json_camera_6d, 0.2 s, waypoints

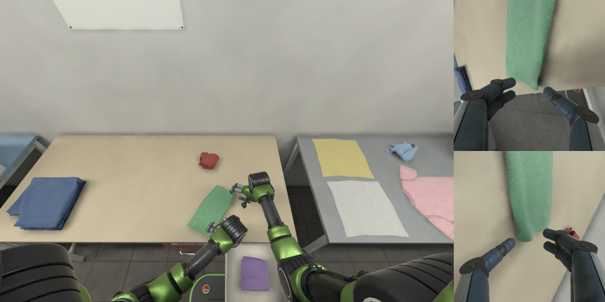R 54 225 962, -55 22 80, -66 -70 -26, 44, tips 0 -31 146, 12 30 147, -12 30 147. L -53 373 845, -56 22 80, 66 70 27, 44, tips 0 31 146, 12 -30 147, -12 -30 147. Base. Head 0 52. Camera 1745, 0 -62 -78
{"right": {"position": [0.054, 0.225, 0.962], "rotation": [-0.503, 0.676, -0.538, -0.663, -0.701, -0.262], "gripper": 0.044, "thumb": [0.000, -0.031, 0.146], "index": [0.012, 0.030, 0.147], "middle": [-0.012, 0.030, 0.147]}, "left": {"position": [-0.053, 0.373, 0.845], "rotation": [0.505, -0.678, 0.535, 0.660, 0.702, 0.267], "gripper": 0.044, "thumb": [0.000, 0.031, 0.146], "index": [0.012, -0.030, 0.147], "middle": [-0.012, -0.030, 0.147]}, "base": [0.000, 0.000, 0.000], "head": [0.001, 0.900]}

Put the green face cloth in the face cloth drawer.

{"right": {"position": [0.051, 0.226, 0.957], "rotation": [-0.575, 0.620, -0.533, -0.631, -0.751, -0.193], "gripper": 0.056, "thumb": [0.000, -0.037, 0.146], "index": [0.012, 0.036, 0.147], "middle": [-0.012, 0.036, 0.147]}, "left": {"position": [-0.062, 0.369, 0.842], "rotation": [0.620, -0.618, 0.484, 0.592, 0.773, 0.229], "gripper": 0.044, "thumb": [0.000, 0.032, 0.146], "index": [0.012, -0.030, 0.147], "middle": [-0.012, -0.030, 0.147]}, "base": [0.000, 0.000, 0.000], "head": [0.004, 0.901]}
